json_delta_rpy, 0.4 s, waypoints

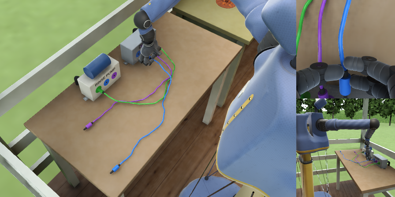R 664 -458 61, 1 -27 -96, 40 88 -24, 3, tips 0 -14 159, 15 6 160, -15 17 160. Base. Camera 242 643 1274, 22 -55 -81, -93 -37 0

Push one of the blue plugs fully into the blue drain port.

{"arm": {"position": {"x": 12.7, "y": -2.0, "z": -7.5}, "rotation": {"roll": 0.1, "pitch": -0.5, "yaw": 0.2}, "grip": 0.00, "thumb": {"thumb_x": 0.0, "thumb_y": 10.5, "thumb_z": -6.0}, "index": {"index_x": 0.0, "index_y": -9.5, "index_z": -4.5}, "middle": {"middle_x": 0.0, "middle_y": -7.5, "middle_z": -3.5}}, "base": {"forward": 0.0, "left": 0.5, "turn_left": 0.0}}
